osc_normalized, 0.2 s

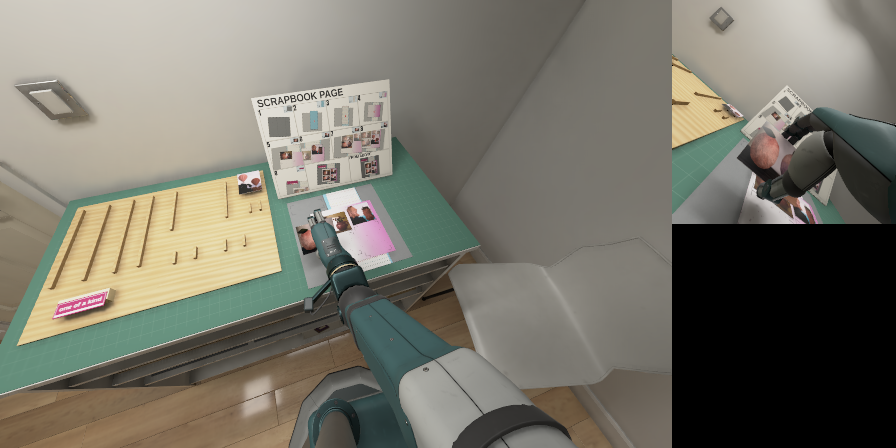R -22 553 86, -8 64 -77, -9 76 64, 72, tips 15 3 124, 21 89 125, 4 90 125. Base. Head 77 55. Camera -44 244 576, 13 56 -82, 98 -22 0

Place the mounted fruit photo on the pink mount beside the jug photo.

[0.002, -0.001, -0.002, 0.000, 0.000, 0.000, -0.19, 0.000, 0.000, 0.000, 0.000, 0.000, 0.000, 0.000, 0.000, 0.000, 0.244, -0.003, -0.037, 0.000, 0.000]
